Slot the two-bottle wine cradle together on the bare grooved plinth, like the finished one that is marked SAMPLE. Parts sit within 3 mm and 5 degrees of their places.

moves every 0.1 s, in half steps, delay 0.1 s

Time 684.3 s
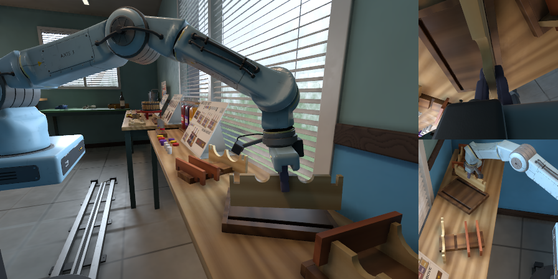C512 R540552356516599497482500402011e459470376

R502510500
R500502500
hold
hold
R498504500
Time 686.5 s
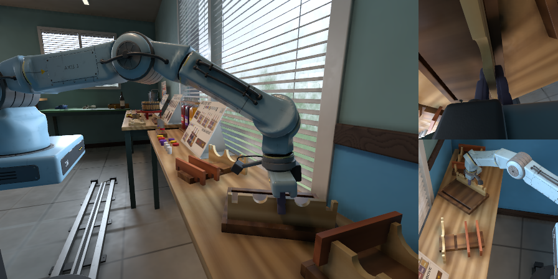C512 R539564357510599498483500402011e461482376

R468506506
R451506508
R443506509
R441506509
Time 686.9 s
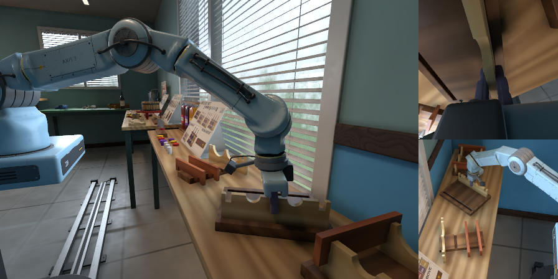C512 R533564358511599497482500402011e459470376

R439506511
R439506511
R439506511
R441506509
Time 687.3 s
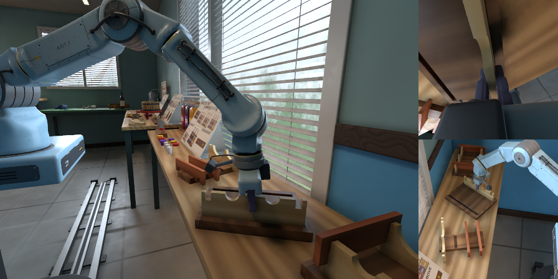C512 R523564359512599497482499402011e456461377

R441506511
R447506510
R457506509
R474504505
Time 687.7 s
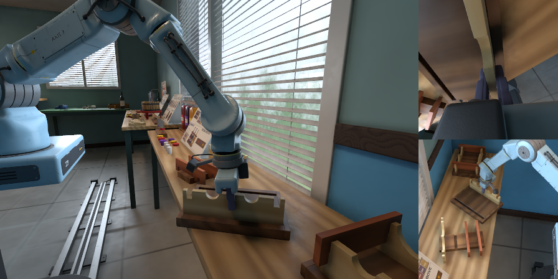C512 R512564361512599497482499402011e452453377

R490504501502498504516
R496502500
R500500500500498502500
hold
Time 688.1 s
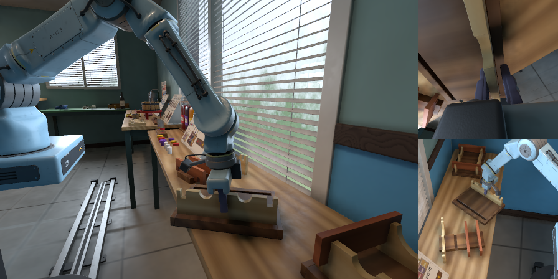C512 R509565362510599498482500402026e452452376

hold
hold
R500494504
R501484506
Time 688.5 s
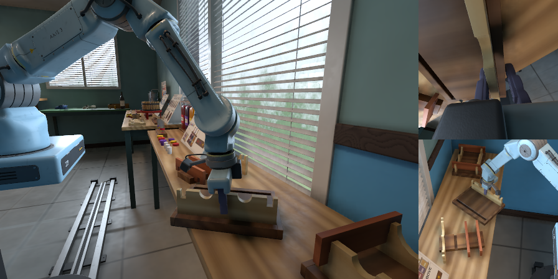C512 R509565362510599498483500401027e452452376

R500468504
R500454504
R502436518500504500500
R503426540500508502500
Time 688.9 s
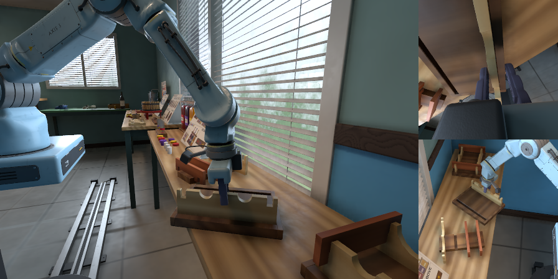C512 R509557363510599498482500402027e448445379

R506440568500516502500
R508468590500520504500
R512488603500522504500
R510498604500524504500
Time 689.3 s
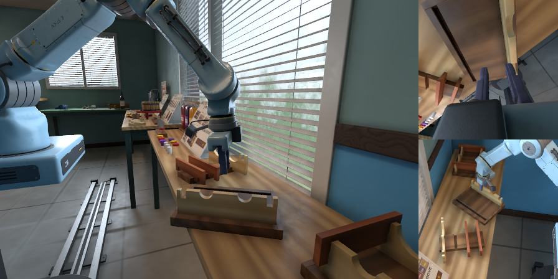C512 R510546376509600497472500404027e447440389

R510504604502524504500
R510506606502524502500
R510506604500524502500
R510502606500524502500
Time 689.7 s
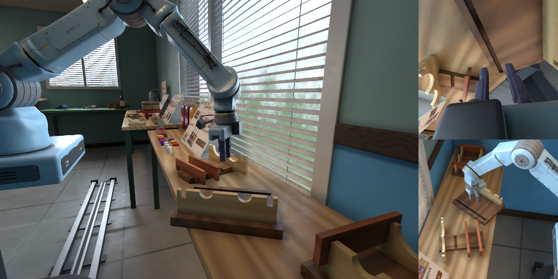C512 R513546399506600497455500411027e448442406

R510504604502522504500
R510504604502522504500
R510506606502524502500
R510506604502524502500
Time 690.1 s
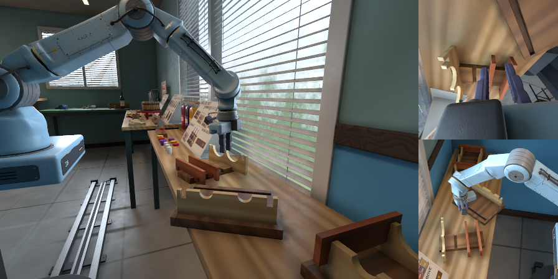C512 R516547425503600497438500421027e448449425

R510506604502522502500
R510506606502522502500
R510510604502524502500
R509516594502522502500
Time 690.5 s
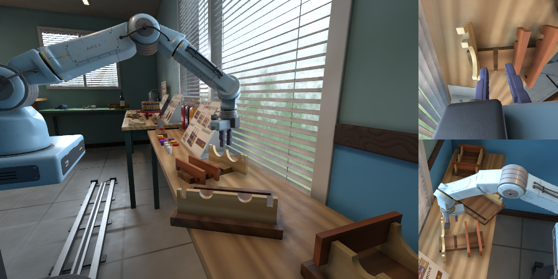C512 R518548448501600498425500434027e448459438

R508524566502514502500
R504526536502506500500
R501518512502502500500
hold
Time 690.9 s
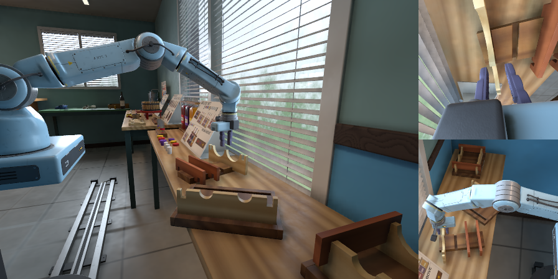C512 R520553460500600499419500441027e448466443

R500502500500500500500
hold
hold
R500516500
R500532500
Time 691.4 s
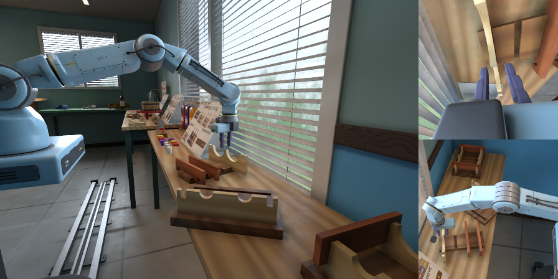C512 R520554461500600500419500441027e449467443

R502542498
R500540498
R496534496
R496522496
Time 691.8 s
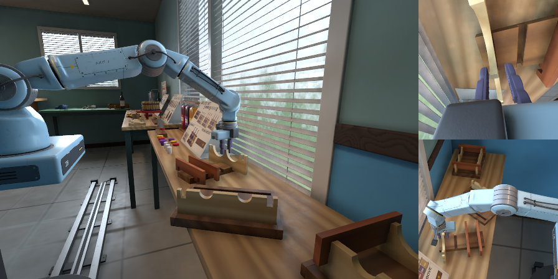C512 R520562460500600500419500441027e450472443

R496512496500502500500
hold
R500500500
R500500500500500500472
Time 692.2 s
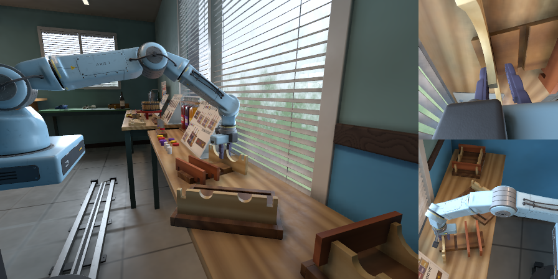C512 R519565460500600500419500442027e450473443

hold
R500500500
hold
hold
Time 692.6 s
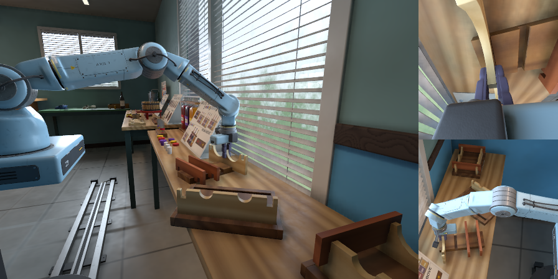C512 R519565460500600500419500442012e450473443

hold
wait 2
R500478500
R499454492500498500500
R500440464500488498500
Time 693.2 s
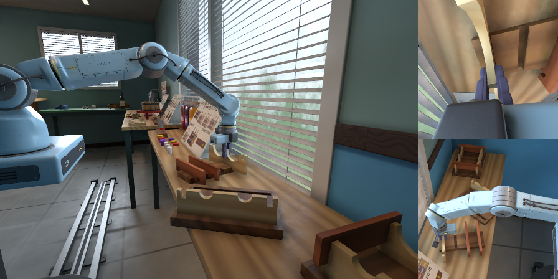C512 R519563460500600500419500442012e450472443

R500442430498476498500
R497450408498470500500
R496460398498466498500e502438431
R496472398498466498500
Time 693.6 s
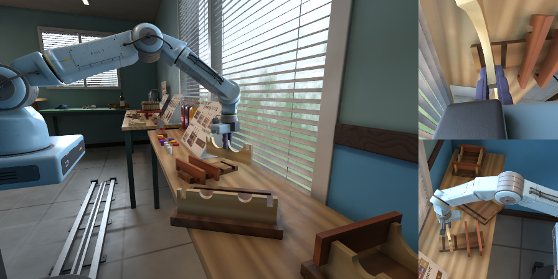C512 R519551446501600499429500430012e449458435

R498474398498466498500
R498472396498466498500
R498474394498466498500
R498482394500464498500
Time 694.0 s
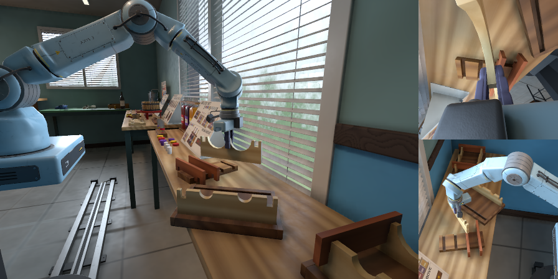C512 R518545424503600498450500414012e449448420

R498492394500466498500
R497522408500472498500
R498550428498476498500
R499556460498486498500
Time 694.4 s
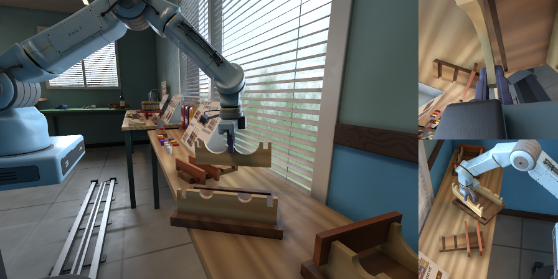C512 R517545401505600499473500404012e449444404

R500542486
R500524498
R500510498
R498504498500500500500
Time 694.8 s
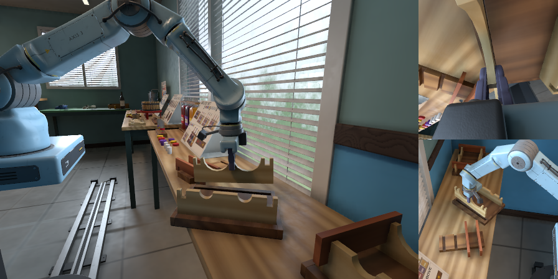C512 R517554396506600498479499402012e452449400

hold
hold
hold
R502510502
R502520502500498502500
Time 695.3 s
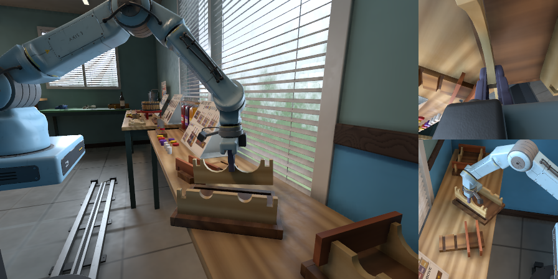C512 R517555396506600498479499402012e453450400

R500526500
R500524500
R500522500
R498518500
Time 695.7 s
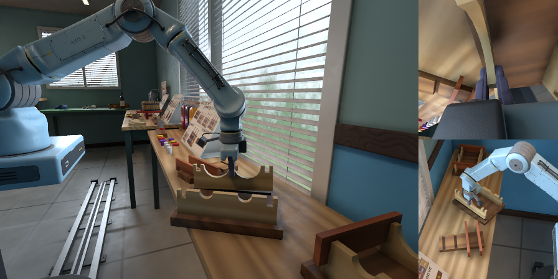C512 R517560396505600498480499402012e454453400

R492508501
R490504501
R494506501500500504500
R498512500501500508500
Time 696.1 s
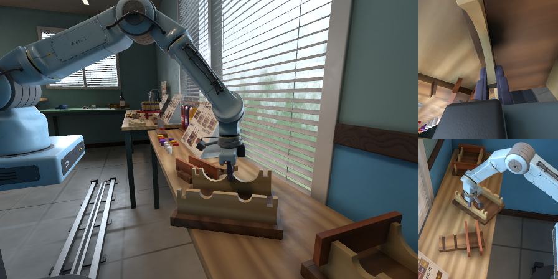C512 R516562396505600498480500402012e455454400

R500514500501500510500
R500514500501500508500
R500508500
hold
